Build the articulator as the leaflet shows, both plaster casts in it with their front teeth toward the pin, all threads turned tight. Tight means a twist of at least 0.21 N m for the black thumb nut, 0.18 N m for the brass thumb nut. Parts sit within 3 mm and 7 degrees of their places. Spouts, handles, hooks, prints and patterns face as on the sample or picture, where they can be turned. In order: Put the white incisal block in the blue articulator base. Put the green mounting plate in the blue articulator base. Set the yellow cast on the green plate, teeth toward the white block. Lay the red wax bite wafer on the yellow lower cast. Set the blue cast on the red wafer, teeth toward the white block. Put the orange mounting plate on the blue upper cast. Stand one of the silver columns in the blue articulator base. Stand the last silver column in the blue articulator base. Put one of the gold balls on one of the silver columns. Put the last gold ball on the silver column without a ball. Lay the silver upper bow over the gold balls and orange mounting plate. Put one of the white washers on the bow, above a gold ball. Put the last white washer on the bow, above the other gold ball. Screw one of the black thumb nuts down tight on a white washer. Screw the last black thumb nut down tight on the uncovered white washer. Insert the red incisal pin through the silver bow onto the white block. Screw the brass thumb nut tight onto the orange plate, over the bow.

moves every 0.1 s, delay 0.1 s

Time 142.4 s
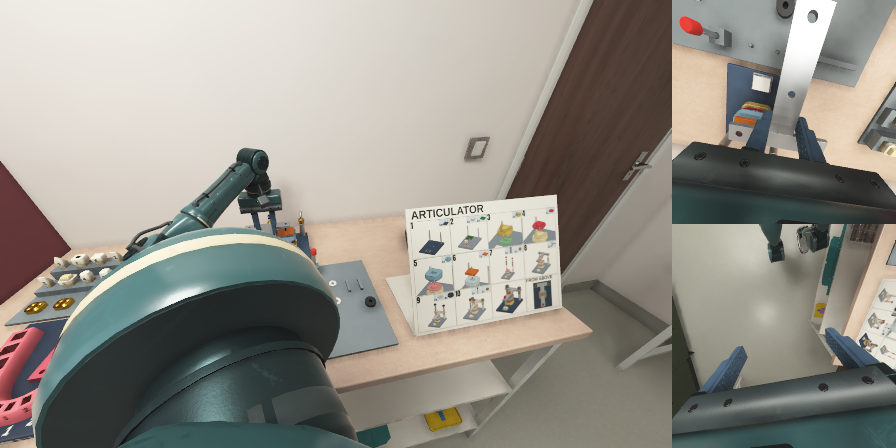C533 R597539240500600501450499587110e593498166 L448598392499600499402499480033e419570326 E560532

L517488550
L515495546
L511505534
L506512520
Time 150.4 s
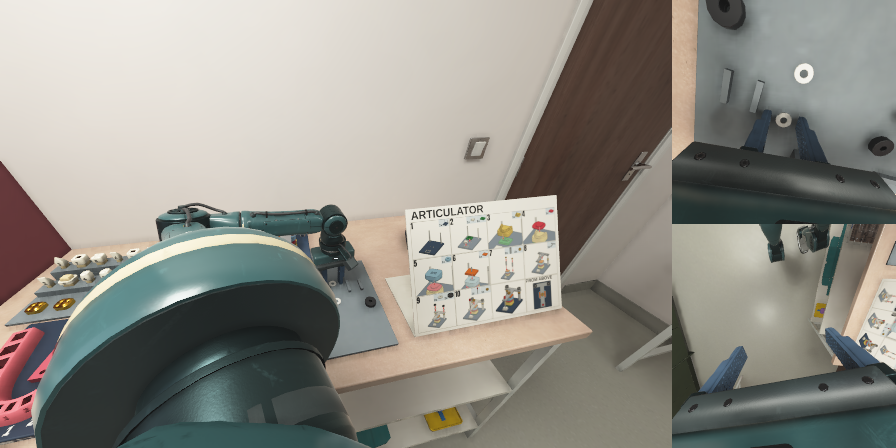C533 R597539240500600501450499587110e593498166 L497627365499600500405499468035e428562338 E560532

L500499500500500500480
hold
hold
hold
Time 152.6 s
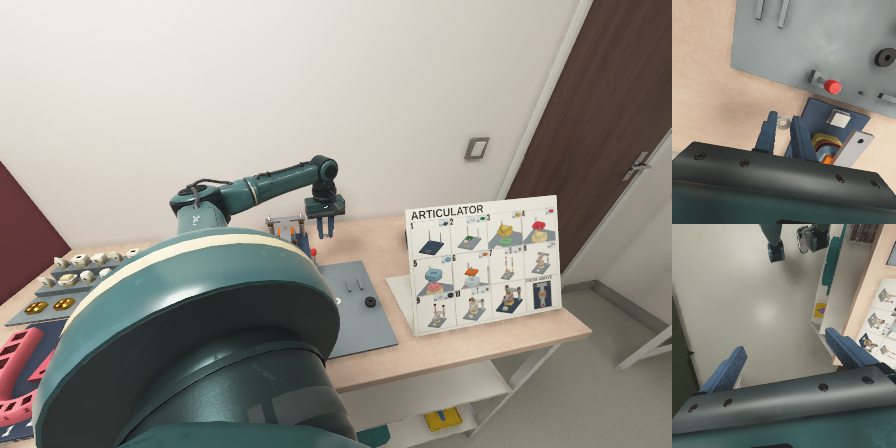C533 R597539240500600501450499587110e593498166 L490603395500600499404499473019e435554344 E560532

L476481543501503500500
L472484542501503501500
L470487540500503501500
L467492538500503501500
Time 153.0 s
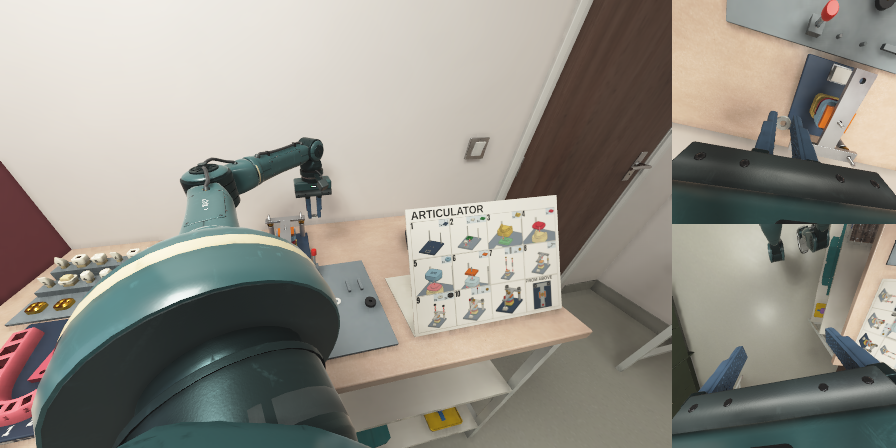C533 R597539240500600501450499587110e593498166 L480596413500600499403499478019e440545348 E560532

L468497535501502500500e527484511
L475506525e522493507
L486513514501501500500
L494511506
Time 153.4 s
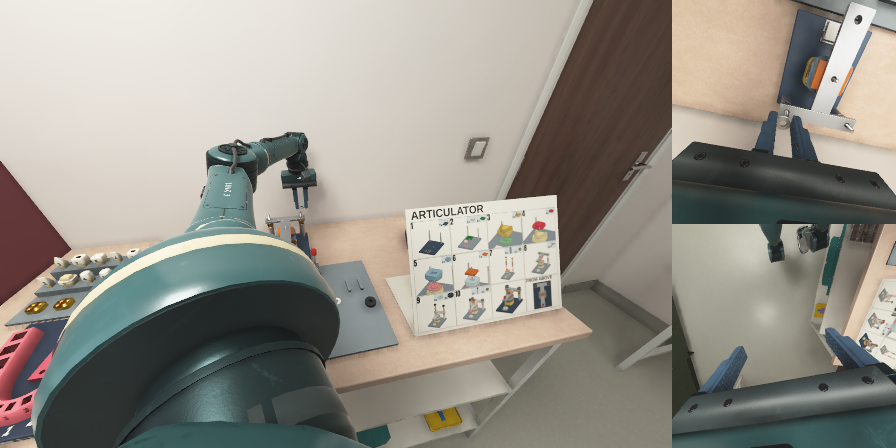C533 R597539240500600501450499587110e593498166 L468596425500600499402499480019e451537352 E560532

L498507501
hold
hold
hold
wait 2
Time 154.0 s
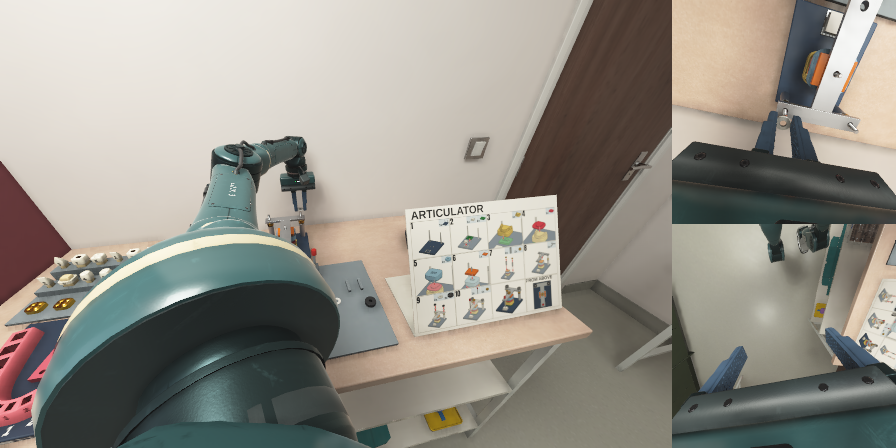C533 R597539240500600501450499587110e593498166 L467598426500600500402500481019e452537353 E560532

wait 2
L500500498
L500500497
L500500497
L500499498
hold
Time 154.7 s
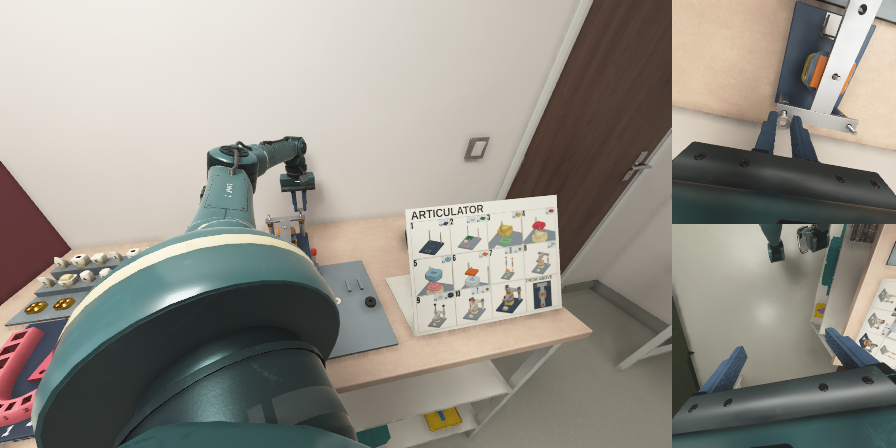C533 R597539240500600501450499587110e593498166 L467598425500600500402500481019e450538352 E560532

L499500499
hold
hold
hold
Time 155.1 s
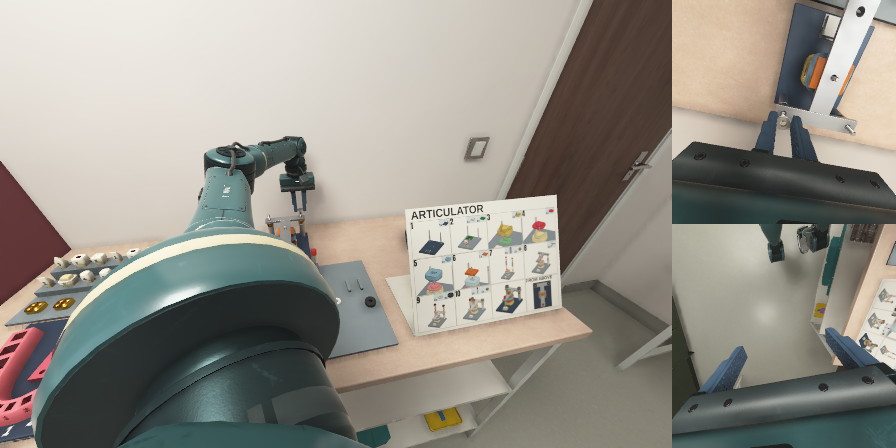C533 R597539240500600501450499587110e593498166 L467598425500600500402500481019e449538352 E560532

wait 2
L501501500
L501503500
L501504500
L500505500
L500505500
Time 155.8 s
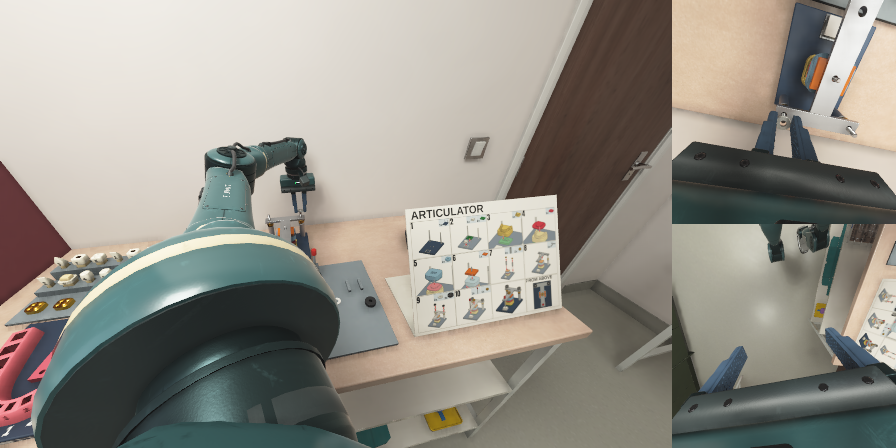C533 R597539240500600501450499587110e593498166 L468599425500600500402500481019e450538352 E560532

L500506500
L500506500
L500505500
L500505500
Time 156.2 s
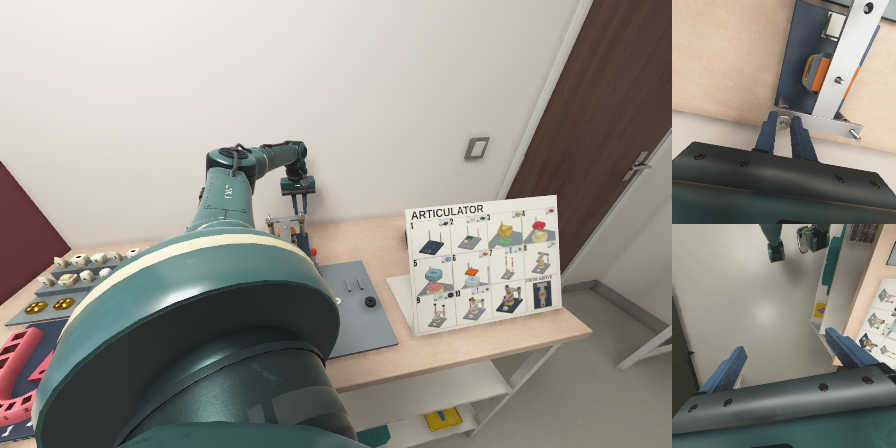C533 R597539240500600501450499587110e593498166 L468601425500600500402500481019e450538352 E560532

L500506500
L500506500e505496503
L500505500
L500503501500500500500
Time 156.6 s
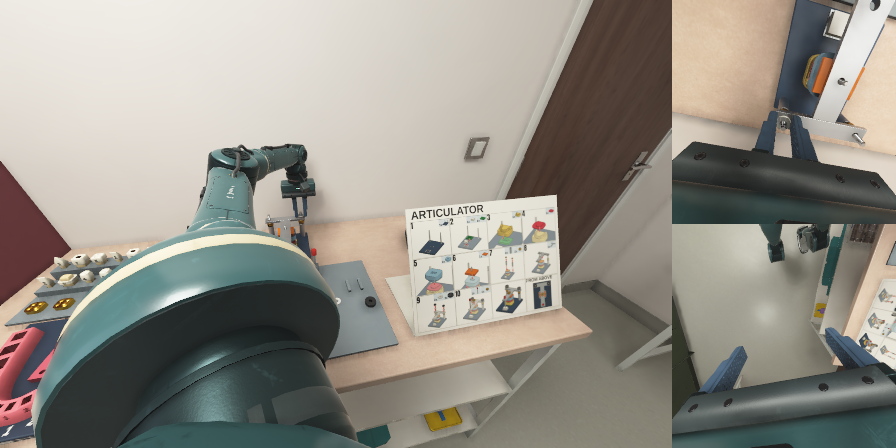C533 R597539240500600501450499587110e593498166 L468603425500600500402500481019e451538352 E560532

L500503502
L500501502
L500500499
L501500497
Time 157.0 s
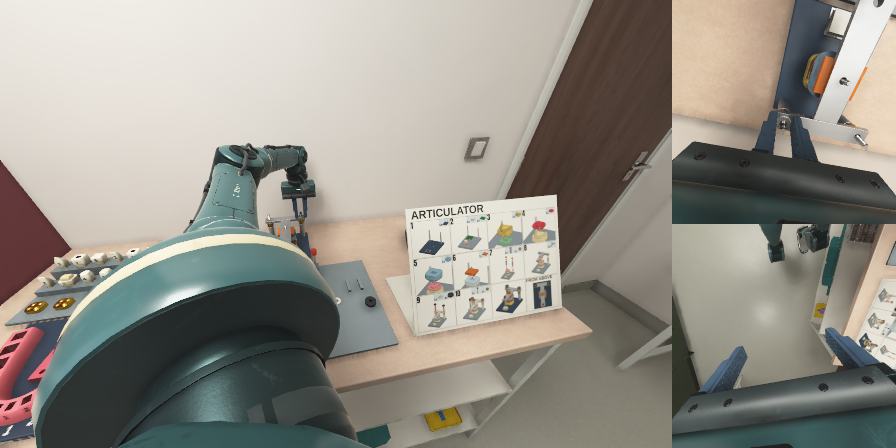C533 R597539240500600501450499587110e593498166 L467605425499600499402499481019e452538353 E560532

L499500498
L498500500
L500500501
L503500501
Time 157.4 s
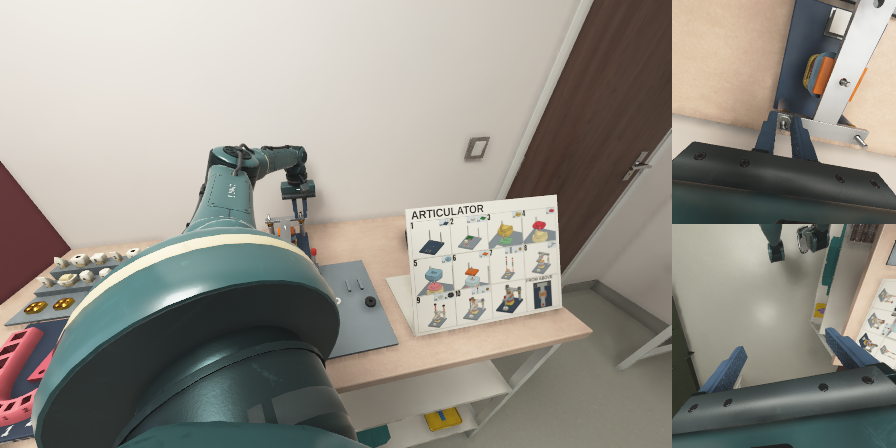C533 R597539240500600501450499587110e593498166 L467605424500600500402500481019e451538352 E560532

hold
L501501500
L500501500
hold
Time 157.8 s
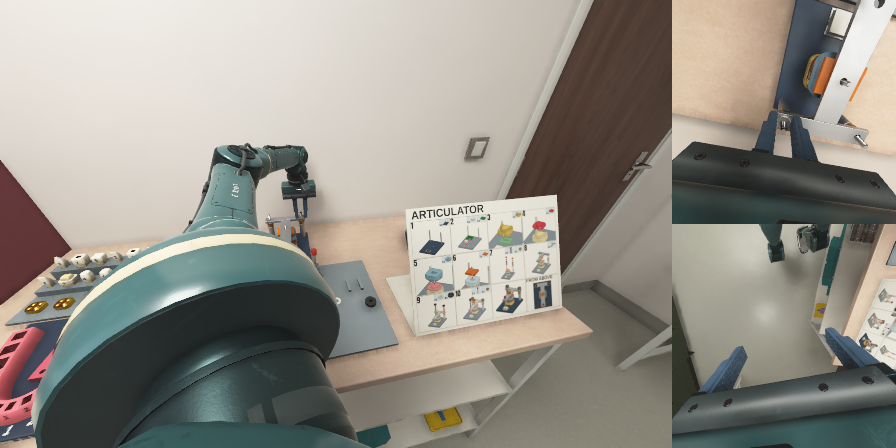C533 R597539240500600501450499587110e593498166 L468605425499600500402499481019e452537353 E560532

hold
L500500500500500500513
hold
hold
hold
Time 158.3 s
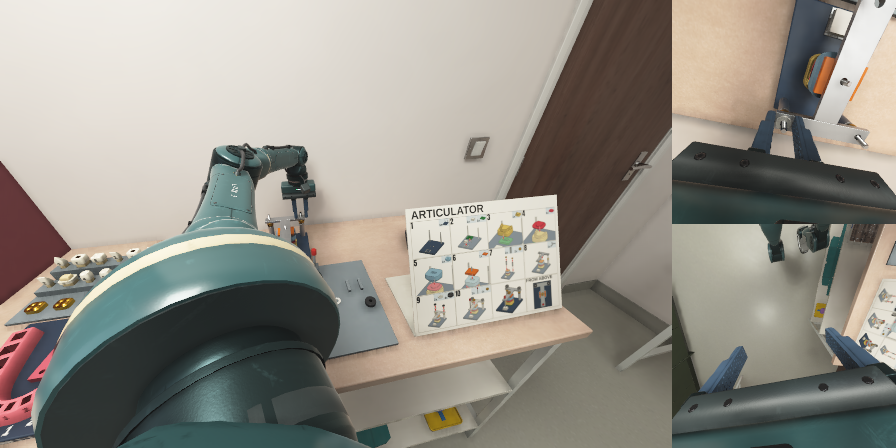C533 R597539240500600501450499587110e593498166 L468605425499600500402499481029e451538352 E560532

hold
hold
L500493500
L500485499
L503475492
